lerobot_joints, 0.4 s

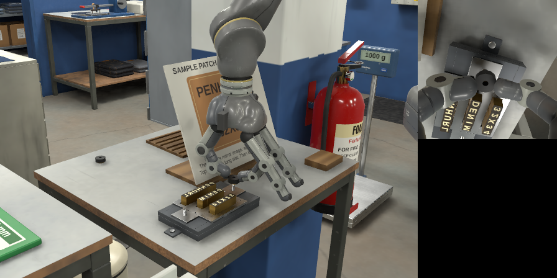R joints 46 37 42 128 -58 39 -136, 464 -65 53, -2 0 -100, -93 36 1, 17, tips 0 -23 158, 30 118 163, 0 17 160, -30 115 165. Torso joints 791. Base. Camera 418 760 446, 11 -93 -35, -99 -12 1
{"j1.pos": 46.1, "j2.pos": 37.2, "j3.pos": 41.9, "j4.pos": 127.9, "j5.pos": -58.3, "j6.pos": 38.7, "j7.pos": -135.9, "grip.pos": 11, "thumb_x.pos": 0.0, "thumb_y.pos": -23.0, "thumb_z.pos": 157.9, "index_x.pos": 30.3, "index_y.pos": 117.8, "index_z.pos": 163.1, "middle_x.pos": 0.0, "middle_y.pos": 17.2, "middle_z.pos": 159.8, "ring_x.pos": -30.3, "ring_y.pos": 114.8, "ring_z.pos": 165.1, "t1.pos": 791.5, "forward.pos": 0.0, "left.pos": 0.0, "turn_left.pos": 0.0}

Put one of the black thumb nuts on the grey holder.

{"j1.pos": 45.3, "j2.pos": 37.9, "j3.pos": 41.0, "j4.pos": 127.8, "j5.pos": -59.2, "j6.pos": 37.8, "j7.pos": -134.7, "grip.pos": 1, "thumb_x.pos": 0.0, "thumb_y.pos": -21.5, "thumb_z.pos": 156.8, "index_x.pos": 30.3, "index_y.pos": 119.1, "index_z.pos": 162.2, "middle_x.pos": 0.0, "middle_y.pos": 14.1, "middle_z.pos": 158.7, "ring_x.pos": -30.3, "ring_y.pos": 114.7, "ring_z.pos": 165.2, "t1.pos": 791.5, "forward.pos": 0.2, "left.pos": 0.0, "turn_left.pos": 0.0}
